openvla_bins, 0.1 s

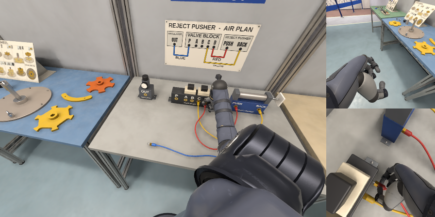R 264 -14 859, -52 29 81, 82 45 36, 2, tips 18 34 106, 18 57 108, 7 45 63, -10 43 55, -22 42 51. L -545 317 246, 19 17 97, 97 10 -21, 14, tips 17 -26 107, 17 -68 108, 7 -43 74, -10 -40 66, -21 -39 60. Base. Head -42 45. Camera 636, 0 -70 -71

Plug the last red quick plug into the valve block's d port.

128 127 130 128 128 128 0 128 128 128 128 128 128 128 128 128 128 128 128 128 128 128 128 128 128 128 128 128 39 128 128 128 128 128 128 128 128 128 128 128 128 128 128 128 128 128 128 128 128
